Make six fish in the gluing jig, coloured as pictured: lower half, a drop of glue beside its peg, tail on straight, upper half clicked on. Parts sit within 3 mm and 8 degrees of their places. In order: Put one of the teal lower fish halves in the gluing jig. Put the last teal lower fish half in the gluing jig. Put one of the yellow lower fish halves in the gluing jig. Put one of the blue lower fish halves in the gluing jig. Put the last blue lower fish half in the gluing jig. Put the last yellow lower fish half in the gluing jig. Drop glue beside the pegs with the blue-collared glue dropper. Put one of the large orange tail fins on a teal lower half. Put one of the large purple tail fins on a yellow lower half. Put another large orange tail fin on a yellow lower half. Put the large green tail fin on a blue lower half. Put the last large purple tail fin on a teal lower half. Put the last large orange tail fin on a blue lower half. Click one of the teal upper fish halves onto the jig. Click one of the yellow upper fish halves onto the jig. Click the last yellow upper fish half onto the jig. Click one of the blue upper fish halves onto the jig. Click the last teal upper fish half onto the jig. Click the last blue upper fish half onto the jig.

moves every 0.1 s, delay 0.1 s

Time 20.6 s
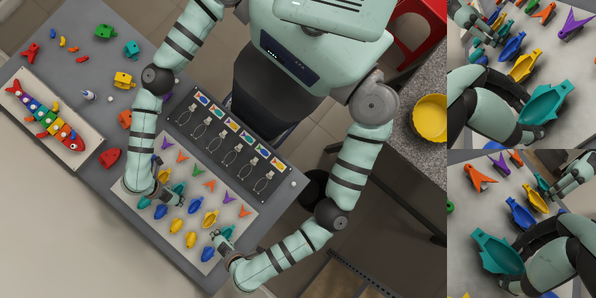C584 R459748236499600500576501435025t513518605i520557606m505554606e455692319 L500747200500600500579500439025t513482605i520443606m505446605e574695228

R506476519e477491520 L502479527m500506498
R510484531i499492498m500493498e471495531 L503486540i499509498m500507498
R513493541e471501538 L503494549e521502497
R514499545e475502539 L503499552
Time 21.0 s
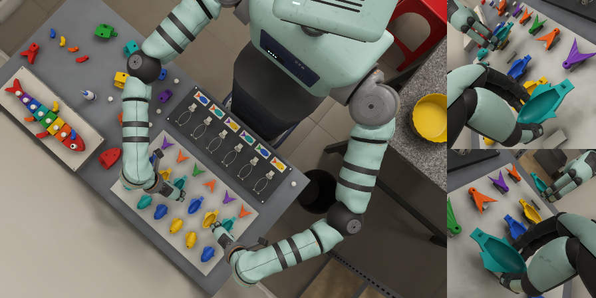C584 R462739243499600500576501435023t512520604i520557606m505554605e444689329 L500740211500600499580499439023t512479605i520443606m506446605e583694226

R515499545 L503499551
R515499545 L503499551
R515499544 L504499552
R515499544 L504499552
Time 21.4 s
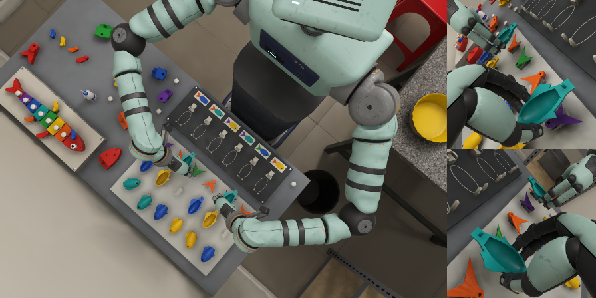C584 R468739262499600499576501435023t512520604i520557606m506554605e434688347 L501740233500600499580499439023t512480605i521443606m506446605e591695226

R515499544 L503499551
R514500541 L503499549t503485496
R512501537 L503500545
R509504528 L502503534
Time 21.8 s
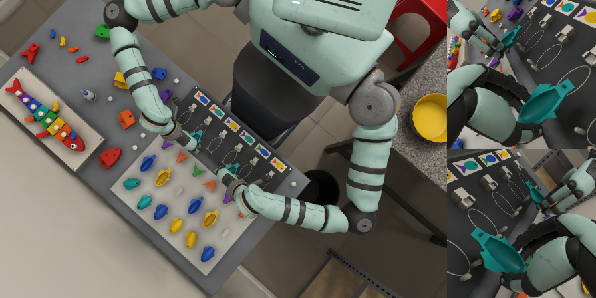C584 R474740281499600499576500435023t512520604i520557606m506554605e429687362 L502740255500600499580499439023t512480605i521443606m506446605e591697226

R507507518500500499500 L502507522
R504505509 L502505511
L501501504501500500500
hold
